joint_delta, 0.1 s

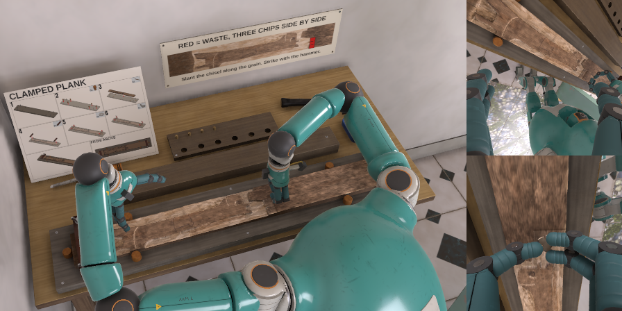R joints 119 51 -65 128 100 -96 -56, 365 -51 67, 4 -2 -100, -94 34 -4, 3, tips 0 -10 129, 12 10 130, -12 9 129. L joints 120 101 -56 94 -49 104 -46, 448 330 260, 2 -42 -91, 14 -90 42, 126, tips 0 75 145, 12 -74 147, -12 -75 147. Torso joints 336. Base. Camera -308 624 1376, 51 -39 -77, -61 -80 0

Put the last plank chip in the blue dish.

R472601514537509505434497t500501499i500497499m500501500 L501500501500500501501500t500501500i500500500m500499500 B500500500
